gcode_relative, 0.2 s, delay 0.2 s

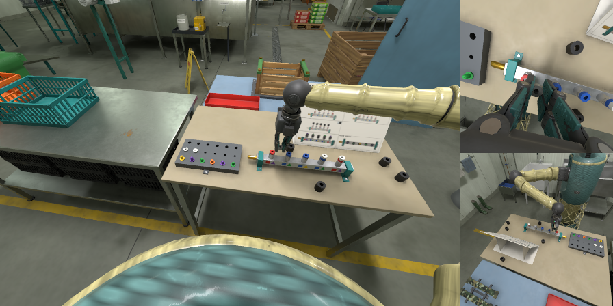R 664 -122 105, 0 1 -100, 0 -100 -1, 17. Base. Camera 128 11 620, 66 10 -74, 15 -99 0

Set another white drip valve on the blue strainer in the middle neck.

G91 G1 X0.5 Y-41.2 Z-2.5 A0.0 B0.0 C0.0 S9.2
